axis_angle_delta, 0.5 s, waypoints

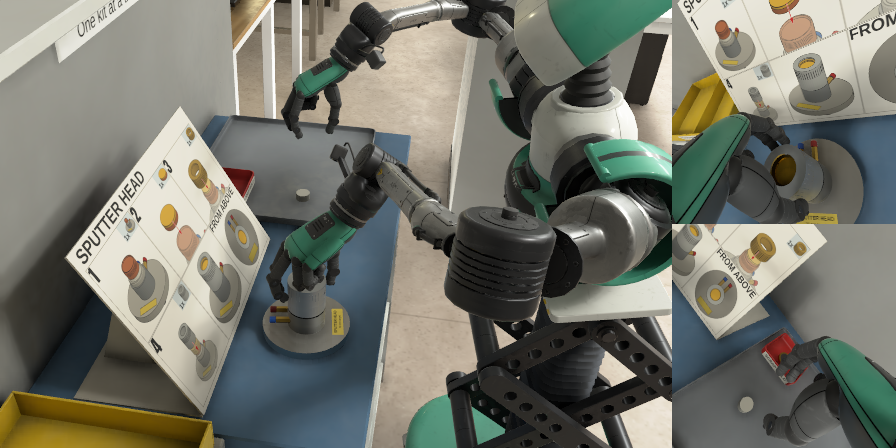R 469 -229 1019, 1 0 -100, 96 26 1, 46, tips 15 17 125, 24 77 125, 7 77 125, -10 41 66, -21 39 60. L 461 142 945, 1 -2 -100, -90 -44 0, 65, tips 15 -7 124, 24 -87 125, 6 -87 125, -10 -40 66, -21 -39 60. Base. Camera 417 956 1643, 0 -81 -58, -100 -3 3

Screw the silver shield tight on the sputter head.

right position: 0.0 0.0 0.0; rotation: 0.95 -0.16 0.25 0.1; gripper: 4.6; thumb: 0.0 0.0 0.0; middle: 0.0 0.0 0.0; little: 0.0 0.0 0.0
left position: -0.1 0.0 0.0; rotation: 0.01 0.02 1.00 37.0; gripper: 3.9; thumb: 0.0 -1.5 -0.1; index: -0.1 0.9 0.0; middle: 0.0 0.8 0.0; ring: 0.0 0.0 -0.1; little: 0.0 0.0 -0.2
base: 0.0 0.0 0.0
